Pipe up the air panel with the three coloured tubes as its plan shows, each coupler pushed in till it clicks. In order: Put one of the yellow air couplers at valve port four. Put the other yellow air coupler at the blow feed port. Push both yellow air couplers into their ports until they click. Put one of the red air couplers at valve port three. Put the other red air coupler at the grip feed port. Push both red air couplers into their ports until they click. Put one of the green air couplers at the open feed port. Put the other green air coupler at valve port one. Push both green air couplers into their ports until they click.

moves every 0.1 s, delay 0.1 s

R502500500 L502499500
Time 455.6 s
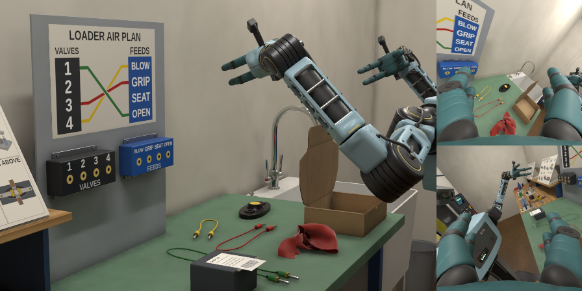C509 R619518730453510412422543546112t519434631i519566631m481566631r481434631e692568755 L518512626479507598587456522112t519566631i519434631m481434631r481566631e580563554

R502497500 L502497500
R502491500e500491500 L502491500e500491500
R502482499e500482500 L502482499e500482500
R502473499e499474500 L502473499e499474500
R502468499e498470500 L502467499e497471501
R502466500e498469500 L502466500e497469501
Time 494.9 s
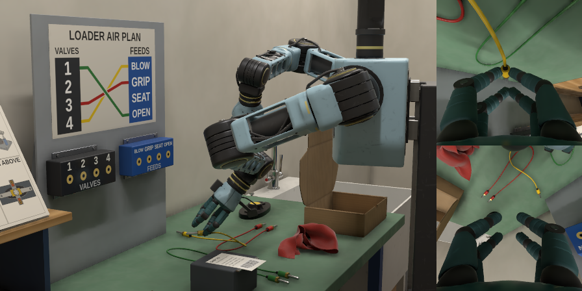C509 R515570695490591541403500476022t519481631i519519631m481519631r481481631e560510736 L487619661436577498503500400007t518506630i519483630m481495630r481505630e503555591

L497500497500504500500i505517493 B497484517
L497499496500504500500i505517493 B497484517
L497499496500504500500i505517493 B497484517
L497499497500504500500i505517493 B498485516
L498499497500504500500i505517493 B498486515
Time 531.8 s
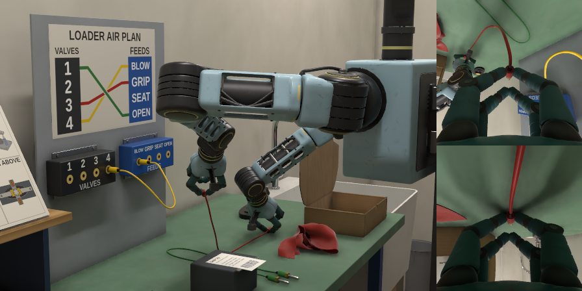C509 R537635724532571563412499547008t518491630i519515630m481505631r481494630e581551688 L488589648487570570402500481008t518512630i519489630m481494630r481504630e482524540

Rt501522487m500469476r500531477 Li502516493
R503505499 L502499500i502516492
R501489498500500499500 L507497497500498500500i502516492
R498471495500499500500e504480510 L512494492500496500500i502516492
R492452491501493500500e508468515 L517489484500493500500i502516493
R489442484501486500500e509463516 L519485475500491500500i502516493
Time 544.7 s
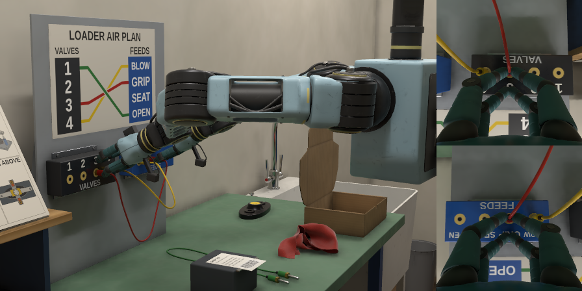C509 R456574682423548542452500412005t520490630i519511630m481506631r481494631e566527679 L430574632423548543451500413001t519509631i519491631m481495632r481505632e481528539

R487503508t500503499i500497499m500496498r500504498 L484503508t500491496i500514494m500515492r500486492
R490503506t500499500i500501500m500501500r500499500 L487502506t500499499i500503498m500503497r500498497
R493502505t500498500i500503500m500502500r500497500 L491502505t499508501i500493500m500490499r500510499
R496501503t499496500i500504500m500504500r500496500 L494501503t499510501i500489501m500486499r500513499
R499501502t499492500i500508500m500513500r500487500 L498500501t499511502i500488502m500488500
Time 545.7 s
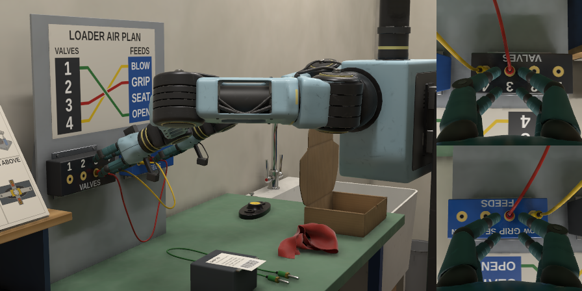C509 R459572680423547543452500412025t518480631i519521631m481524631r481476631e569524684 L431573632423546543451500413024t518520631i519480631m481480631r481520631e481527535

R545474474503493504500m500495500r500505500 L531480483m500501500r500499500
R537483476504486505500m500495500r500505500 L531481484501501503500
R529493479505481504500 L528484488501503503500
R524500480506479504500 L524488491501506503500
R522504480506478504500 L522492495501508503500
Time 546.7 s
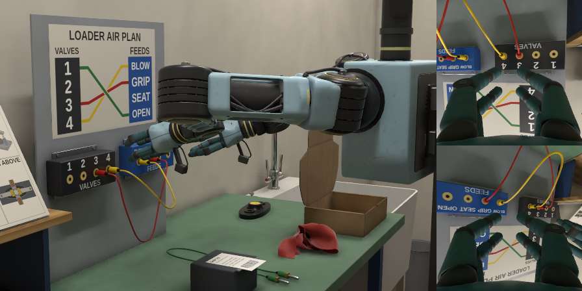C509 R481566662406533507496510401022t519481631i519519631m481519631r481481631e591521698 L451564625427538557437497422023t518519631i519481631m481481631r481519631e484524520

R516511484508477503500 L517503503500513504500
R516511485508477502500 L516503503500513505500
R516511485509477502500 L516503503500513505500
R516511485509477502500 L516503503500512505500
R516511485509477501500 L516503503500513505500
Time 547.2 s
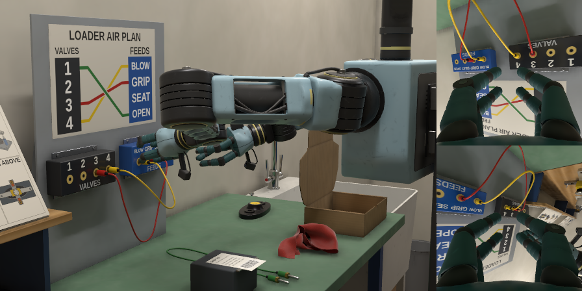C509 R487571655407531480527522406022t519481631i519519631m481519631r481481631e599525701 L457565627436534569425493435023t518519631i519481631m481481631r481519631e485526515

R516511486509477501500 L515504503499513505500
R515511487509477501500 L514504503499513505500
R516512488509477500500 L514504503499513505500
R516513488509477500500 L514504503499512505500
R516513489509478500500 L514504503499512505500
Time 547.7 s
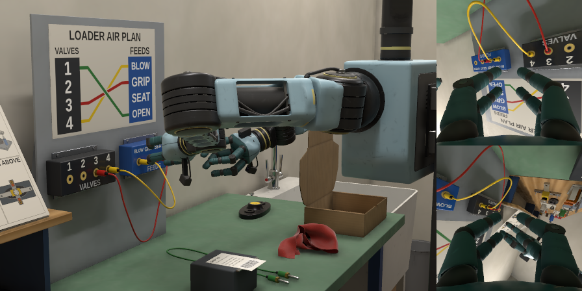C509 R493576648417534455555534424022t519481631i519519631m481519631r481481631e604529702 L463567628448530580415486449023t518519631i519481631m481481631r481519631e486527512

R516513489509478500500 L515504503499513505500
R516513489509478499500 L514505503499513505500
R516514489510478499500 L514505503499513505500
R516514489510478498500 L513505503499513505500
R516514490510478498500 L513504503499513505500
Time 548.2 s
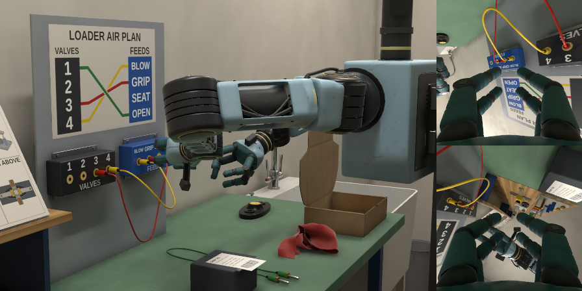C509 R500582643435542437576542449022t519481631i519519631m481519631r481481631e604532702 L469569630460528587409479465023t518519631i519481631m481481631r481519631e487529509

R517514490510477498500 L513504502499513505500
R517514491510477497500 L513505502498512505500
R517515492510478497500 L513505502498512505500
R517515492510478496500 L513505502498512505500
R517516492510478496500 L513505502498513505500
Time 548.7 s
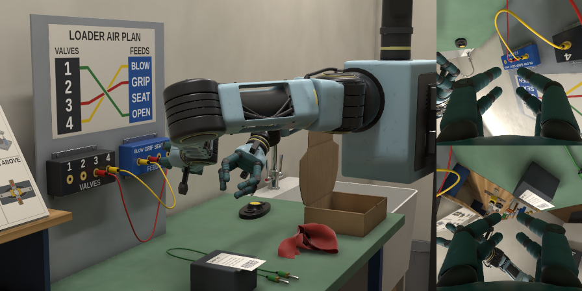C509 R507589639459554427588543482022t519481631i519519631m481519631r481481631e599532701 L474571631474528592406472482023t518519631i519481631m481481631r481519631e488530508

R517516493510478496500 L513505502498513505500
R517516493510478495500 L512505502498513505500
R517516493510479495500 L513505502498513505500
R517517494510479494500 L512505501498512505500
R517517494510479494500 L512505501498512505500
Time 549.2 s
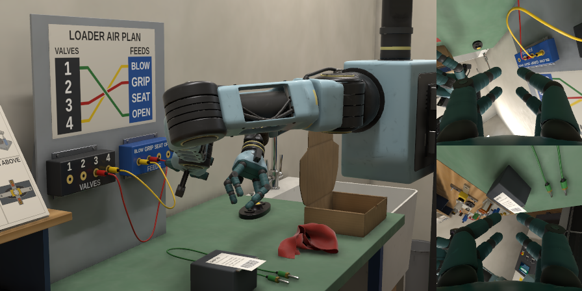C509 R514596636486566426591538516022t519481631i519519631m481519631r481481631e591531698 L480573632490529595406465501023t518519631i519481631m481481631r481519631e488531508

R517518495510479493500 L513506501498512505500
R518518495510479493500 L513506501498513505500
R518519495510479492500 L512506501498513505500
R518519495510479492500 L512506501498513505500
R518520495510480492500 L512506501498512505500
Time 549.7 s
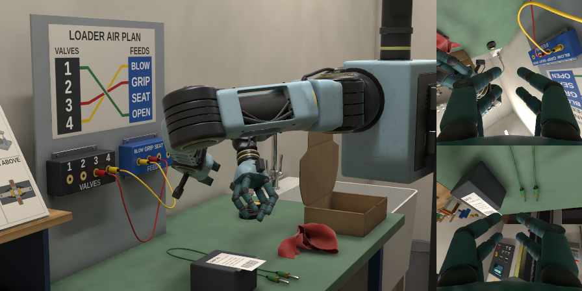C509 R521604635514575436585524547022t519481631i519519631m481519631r481481631e581530693 L484576633504532595411459518023t518519631i519481631m481481631r481519631e488533509

R518522495510480491500 L512506501497512505500
R518523495510480491500 L512505501497512505500
R518524495510482491500 L511505501497512505500
R517525495509484492500 L511505501498511504500
R515524494506489494500 L509504501498509504500
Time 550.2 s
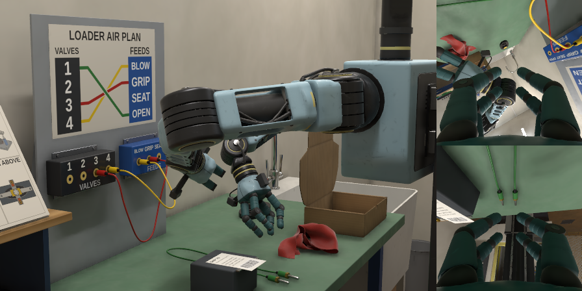C509 R529613633540579454571506571022t519481631i519519631m481519631r481481631e571533685 L489579633518536592418453534023t518519631i519481631m481481631r481519631e487533511

R512523494 L507503501499507503500
R509516495
L504500500
hold
hold
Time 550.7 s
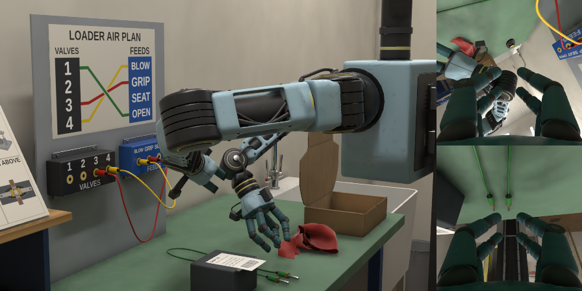C509 R532621631546579460565500576022t519481631i519519631m481519631r481481631e567537680 L491580633524537590423451541023t518519631i519481631m481481631r481519631e486534512

hold
hold
R503504498
R505510497499501499500
R508516495498501497500
R509520494497501496500
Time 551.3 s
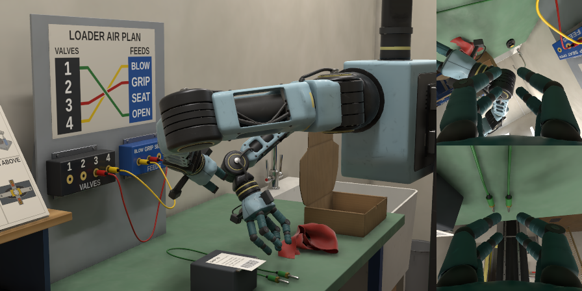C509 R533623630547579459566500575022t519481631i519519631m481519631r481481631e567538680 L491580633524537590423451541023t518519631i519481631m481481631r481519631e487534512

R509523493496501496500e496519490
R508524493496501496500
R507524494
R506522495498500498500t500504500i500495500m500495500r500505500
R505518497499500499500
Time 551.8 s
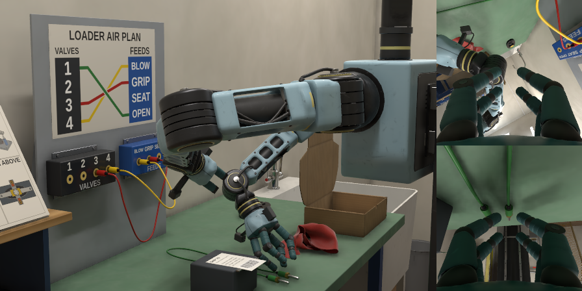C509 R536632628551574455566500575022t519481631i519519631m481519631r481481631e566545676 L491580633524537590423451541023t518519631i519481631m481481631r481519631e487534512

R503514498t500504500i500495500m500495500r500505500
Rt500504500i500495500m500495500r500505500
R502507500t500504500m500495500r500505500
Rt500504500m500495500r500505500
Rt500505500m500495500r500505500
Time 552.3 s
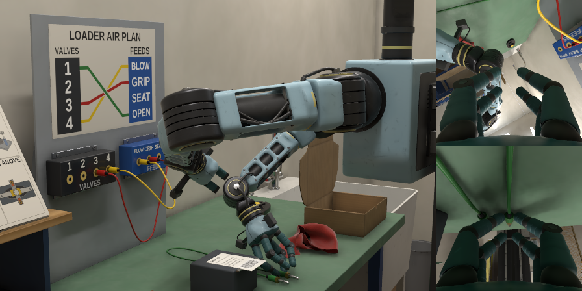C509 R537635627551573455567499575012t518486631i519515631m481511631r481489631e565549674 L492580633524537590423451541023t518519631i519481631m481481631r481519631e487534512

Rt501500500i500501500m500495500r500505500
Rm500495500r500505500 L500500501
Rt501505498i500492498m500493497r500507497
Rt501514494i500478491m500480488r500520488
Rt501522488i500467482m500470478r500530478
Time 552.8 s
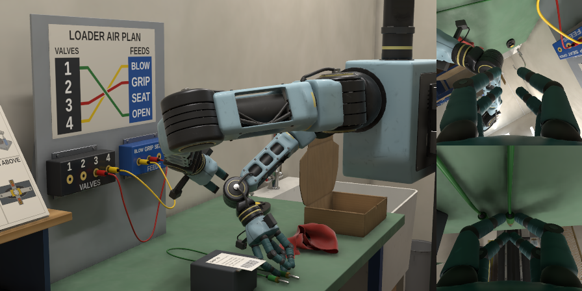C509 R537635627551573455567499575010t518489630i519515630m481506631r481494631e565549674 L491580633524537590423451541023t518519631i519481631m481481631r481519631e486534512

Rt501522487i500465479m500468476r500532476
hold
Rm500469477
R501497501499501501500t500520489 L502501501499502501500
R501482503500503501500 L505503501498506502500
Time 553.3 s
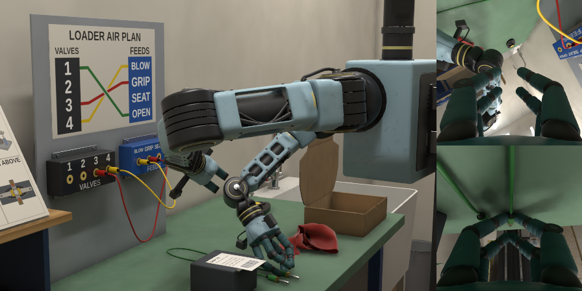C509 R537635627551573455567499575006t518492629i519514630m481505630r481495630e565549674 L491580633524537590423451541023t518519631i519481631m481481631r481519631e486534512

R500468506500508500500 L509506501497511504500
R500459510500514500500t500519490i500469483m500472480r500528480 L515508500496516506500
R500460513500519500500t500520489i500468481m500471478r500529478 L519510499495519508500
R500464515499522500500t500521488i500466479m500469477r500531477 L519511499494521508500
R499468516499524500500 L518512500494521508500
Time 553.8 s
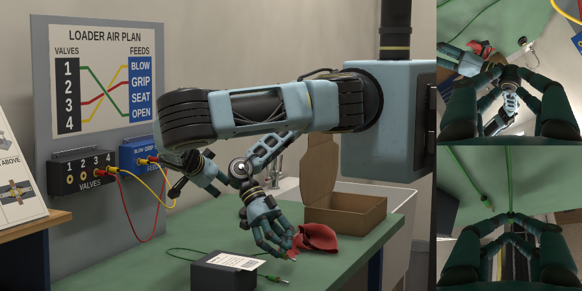C509 R536623630543574448578499563006t518491629i519514630m481505630r481495630e570540683 L496583633537544582435449556023t518519631i519481631m481481631r481519631e485534515

R498471517499524500500 L517512500494521508500
R498474518499524500500e530480523 L517513499493521508500
R499475518499524500500 L517513498493522508500
R499476518499524500500t500519490i500469482m500472480r500528480 L517513497493522508500
R499477519499524500500t500513494i500477489m500480487r500520487 L516513497493521508500
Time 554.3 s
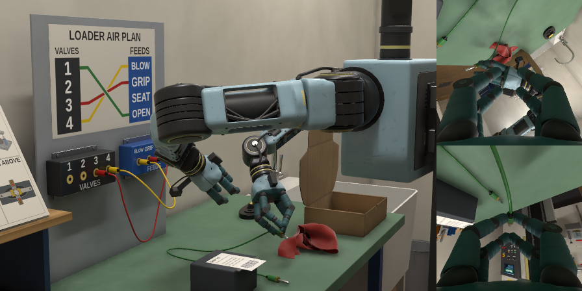C509 R534612637522574436595500532006t518491629i519514630m481505630r481495630e583532694 L503589632554555563462449577023t518519631i519481631m481481631r481519631e483533525

R499477520499524500500t500508497i500484494m500487493r500514493 L516513497492521508500
R499477522499524500500r500514492 L515513498492521507500
R500478523499523500500t501509496m500486492 L515514498491521507500
R502479524500522500500 L515514497491521507500
R503482523500519500500 L514514496491521507500
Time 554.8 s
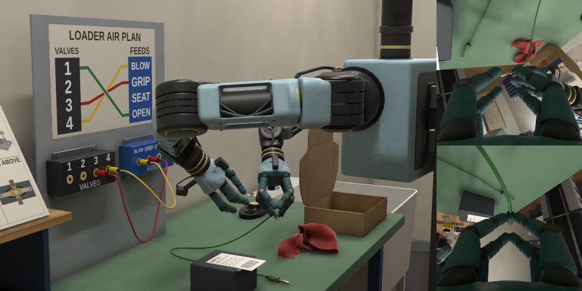C509 R533602646499573432600500499008t519490630i519514631m481506630r481495630e598526700 L509595631563567539492456589023t518519631i519481631m481481631r481519631e481532536

R505486521500515500500 L514514496491520507500
R506491516499510500500 L514515496491520507500
L514515496490520506500
L514516496490520506500
L514516495489520506500
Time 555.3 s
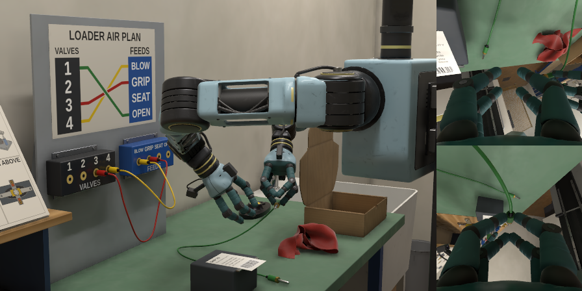C509 R535598653487573433598501481008t519490630i519514631m481506630r481495630e609523703 L515601629564576510523468592023t518519631i519481631m481481631r481519631e483531550

L514517495489520506500
L514517495489520506500
L515518495488519506500
L515520494488519506500
L515522494488518506500
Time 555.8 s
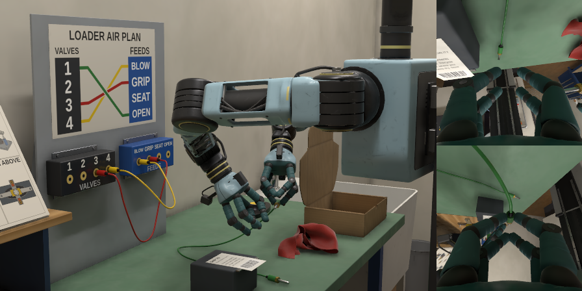C509 R535598653487573433598500481008t519490630i519514631m481506630r481495630e610523703 L520609627556580480550486586023t518519631i519481631m481481631r481519631e487533566

L514523493488517505500
L513523494491513504500
L512523493
L510519494
L506512495
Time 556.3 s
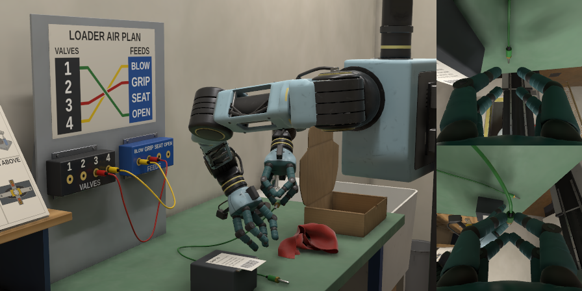C509 R535598654487573432598500481008t519490630i519514631m481506630r481495630e610523703 L525618624546579460566500575023t518519631i519481631m481481631r481519631e495538578

hold
hold
hold
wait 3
R499500497 L499500497
hold
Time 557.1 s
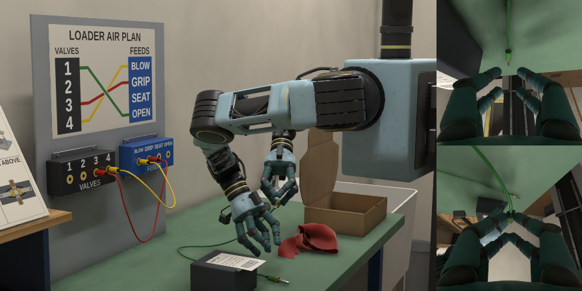C509 R535598654487573432598500481008t519490630i519514631m481506630r481495630e610523703 L526621624546579460566500575023t518519631i519481631m481481631r481519631e496540579

hold
hold
Rt499510496i501484493
Ri501483493
Ri501483493
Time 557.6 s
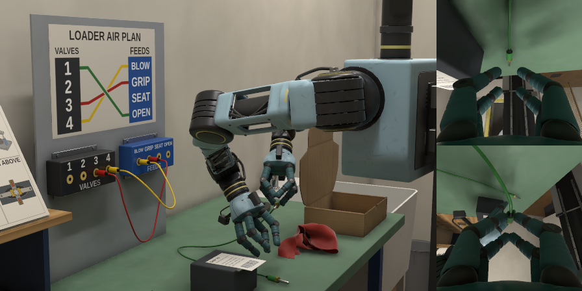C509 R534598653487573432598500481008t519490630i519514631m481506630r481495630e609523703 L525621623546579460566500575023t518519631i519481631m481481631r481519631e496540578

Ri501484493
Ri501484493
Ri501484493 L501501497
L503506496499500499500
L506511494498500498500
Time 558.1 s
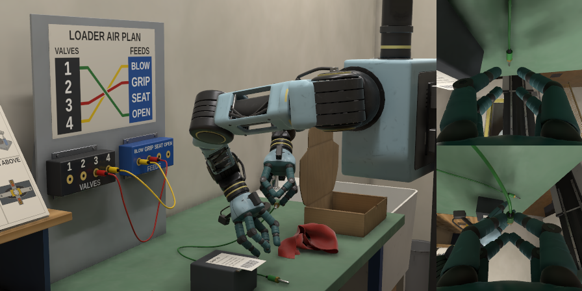C509 R534598653487573432598500481008t518490630i519514631m481506630r481495630e609523703 L526621623546579460566500575023t518519631i519481631m481481631r481519631e496540578

L508517492497500497500
L509521491497500496500
L509524491496500496500
L508524492497500496500
L507523493
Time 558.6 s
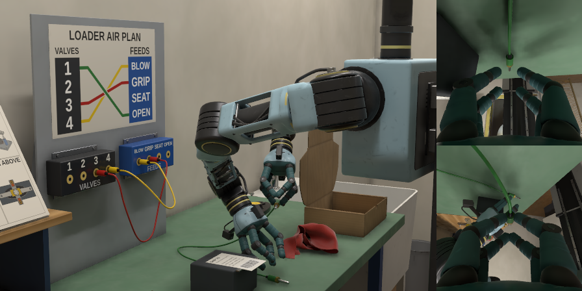C509 R534598653487573433598500481008t518490630i519514631m481506630r481495630e609523703 L529629620550575456566500575023t518519631i519481631m481481631r481519631e498546579

L505520494499500498500t500494500i500505500m500505500r500495500
L503517496
L502512497t500494500i500505500m500505500r500495500
Lt500494500i500505500m500506500r500495500
Lt501494500m500505500r500495500
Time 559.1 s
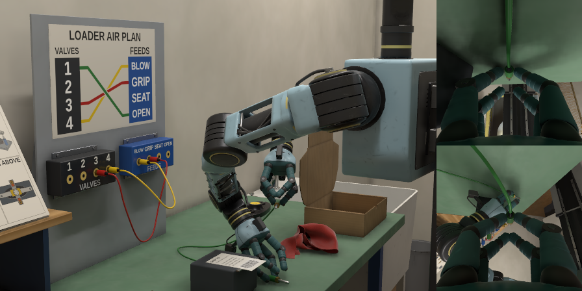C509 R535598653487573433598501481008t518490630i519514631m481506630r481495630e609523703 L530635619552573455566500575014t518514632i519484631m481485631r481514631e502552581

L501507498500500500500t501494499m500506500r500495500
Lt501499499i500501500m500506500r500495500
Li500501500m500506500r500495500
Lr500495500
Lt501495498i500506498m500506497r500495497
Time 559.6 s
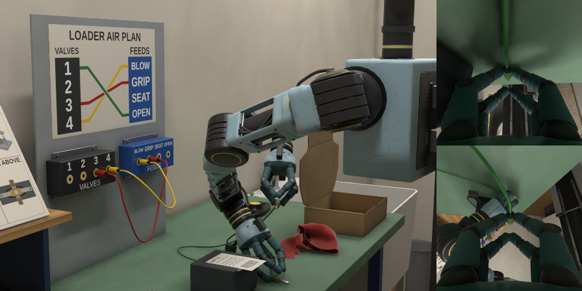C509 R535598653487573433598501481008t518490630i519514631m481506630r481495630e609524703 L530635619551573454566501575011t518511631i519484631m481493632r481508631e502552581

L500506498t501486493i500520491m500519488r500481489
Lt501477488i500532482m500530478r500471479
Lt501477487i500535479m500532475r500468476
Lm500531476
R499499500 L500504499r500469477
R498495499500502501500 L499491498500500500500
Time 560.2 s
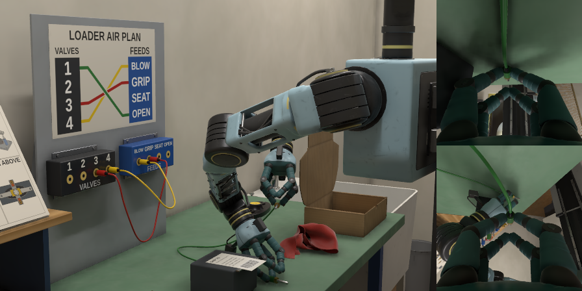C509 R535598653487573433598501481008t518490630i519514631m481506630r481495630e609524703 L530635619551573454566501575007t518508629i519485629m481496630r481505630e502552581

R496491499499504503500 L497475497
R493486500497506506500 L496464498504495498500e476473484
R491482501496508508500e513499501 L496461499508489495500t500481490i500531483m500528480r500472481
R489481501495509510500 L496465500512484493500t500479488i500534480m500531477r500469477
R486482503495510510500 L495469501513482491500
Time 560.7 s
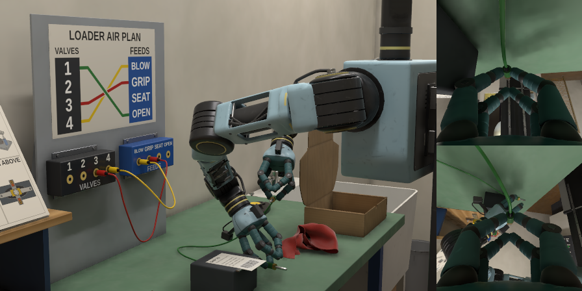C509 R532593654477569432596506474008t518490630i519514631m481506630r481495630e612523703 L529625619555574461561496580006t519508629i519485630m481496630r481505630e496545576

R485485504495510510500 L493473502513480491500
R484487505495510510500 L491476503513480491500
R484488506495511510500 L490478503512480492500
R484488506495511509500 L489479503512479492500
R485488506495512509500 L489480503511479493500
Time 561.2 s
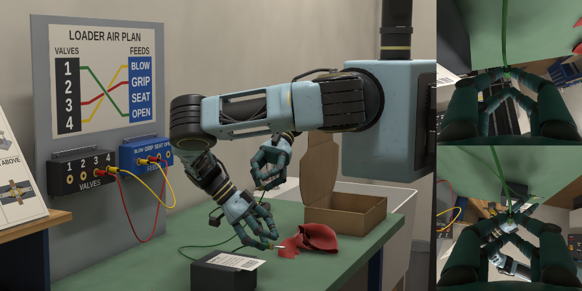C509 R525587656458560432590517460008t518490630i519514631m481506630r481495630e618525703 L526615621570571492535475590006t519508629i519485630m481496630r481505630e486540559

R485489506496512509500 L488481503511479493500
R485489507496512509500 L487482503511479493500
R486490507496512509500t501513494i500480491m500482490r500518490 L486483503511478493500
R486490507496513508500t501512494i500481491m500483490r500517490 L486483503510478493500
R486491507496513508500i500480491m500482490 L485484503509478493500
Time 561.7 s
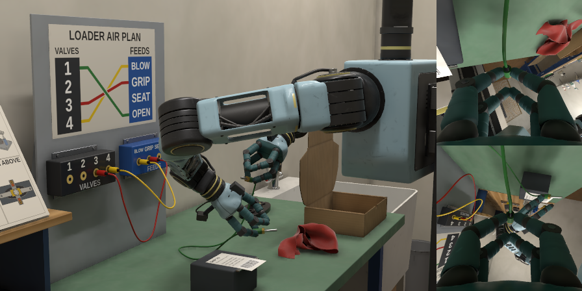C509 R518583659441550437580524444007t519490630i519514631m481506630r481495630e621528703 L521607624574562525504459591006t519508629i519485630m481496630r481505630e482540542

R486491508496514508500i500481492m500483491 L484484503509478493500t500480489i501532482m500529479r500471480
R487492508496514507500t500511495i500482492m500484491r500516491 L484485502509477493500i501533481m500530478r500470479
R487492509496514507500t499513494i500478490m500481489r500519489 L483485502508477494500t500479487i501534479m500531476r500469477
R487492508496514506500i500479490r500518489 L482485502508477494500i501534479
R487492509496514506500t500511495i500482491m500484491r500516491 L481485502507477494500i501534479e507502471
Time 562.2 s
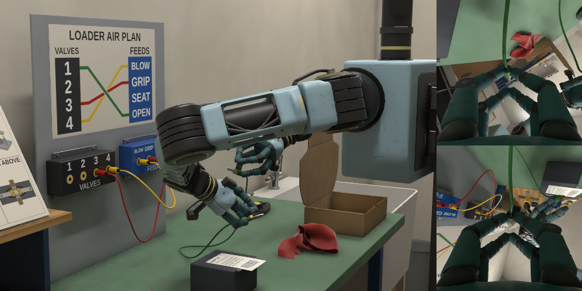C509 R511579663425540447565528429007t519491630i519514631m481505630r481495630e624531703 L514600626566551555472449581006t519508629i519485630m481496630r481505630e483542527

R487492509496514505500t500510495i500483492m500485492r500515492 L481486501507477493500t500481489i501531482m500528479r500472480e507501474
R488493509496514505500t500512494i500480490m500482490r500517490 L480486501507477493500t500479488i501534479m500531476r500469477
R488493509496515504500t500514493i500476488m500479487r500521487 L479486500506477494500i501534479
R489494509496515504500t500517492i500473486m500476485r500524485 L478486499505476494500t500480489i501532481m500529479r500471479
R489494509496515503500t500514493i500477488m500479487r500521487 L478487498505476493500i501533481m500530478r500470479
